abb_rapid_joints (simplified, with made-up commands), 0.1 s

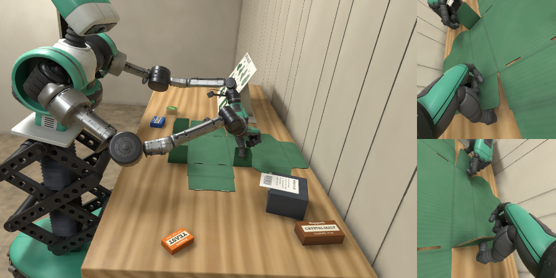R joints 65 20 -33 69 59 -63 -45, 706 -98 51, 30 1 -95, 46 87 16, 30, tips 16 16 107, 16 78 108, 6 43 74, -10 40 66, -22 39 60. L joints 75 19 -41 46 72 -76 -70, 692 161 3, 13 9 -99, -21 98 6, 30, tips 16 -16 107, 16 -78 106, 6 -44 74, -10 -40 66, -21 -39 60. Torso joints 168. Base. Camera 489 -1099 589, 6 90 -44, 100 -2 9
T_ROB_R: MoveAbsJ [64.9,19.6,-33.3,69.4,58.7,-63.2,-44.9], v10, fine, tool0;
T_ROB_R: g_MoveTo 29.9;
T_ROB_R: Set_thumb [15.9,15.8,107.0];
T_ROB_R: Set_index [15.9,77.9,107.6];
T_ROB_R: Set_middle [6.0,43.4,74.4];
T_ROB_R: Set_ring [-9.9,40.4,66.1];
T_ROB_R: Set_little [-21.6,39.2,59.6];
T_ROB_L: MoveAbsJ [75.5,19.4,-40.9,46.4,72.3,-75.9,-70.1], v10, fine, tool0;
T_ROB_L: g_MoveTo 30.0;
T_ROB_L: Set_thumb [16.0,-15.9,107.1];
T_ROB_L: Set_index [16.1,-77.9,106.1];
T_ROB_L: Set_middle [6.1,-43.8,74.2];
T_ROB_L: Set_ring [-9.7,-40.1,66.4];
T_ROB_L: Set_little [-21.2,-39.1,59.9];
Set_torso [167.9];
Set_base [0.0,0.0,0.0];

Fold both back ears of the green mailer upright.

T_ROB_R: MoveAbsJ [61.2,17.2,-35.4,74.0,44.6,-56.2,-27.0], v200, fine, tool0;
T_ROB_R: g_MoveTo 29.3;
T_ROB_R: Set_thumb [16.3,15.8,106.9];
T_ROB_R: Set_index [15.9,78.4,107.5];
T_ROB_R: Set_middle [6.0,43.7,73.9];
T_ROB_R: Set_little [-21.4,39.3,59.7];
T_ROB_L: MoveAbsJ [75.4,19.2,-41.2,45.6,71.9,-75.6,-70.4], v50, fine, tool0;
T_ROB_L: g_MoveTo 29.8;
T_ROB_L: Set_thumb [16.7,-16.3,106.7];
T_ROB_L: Set_index [16.1,-78.0,109.0];
T_ROB_L: Set_little [-20.5,-39.1,59.7];
Set_base [-0.1,-0.1,0.0];
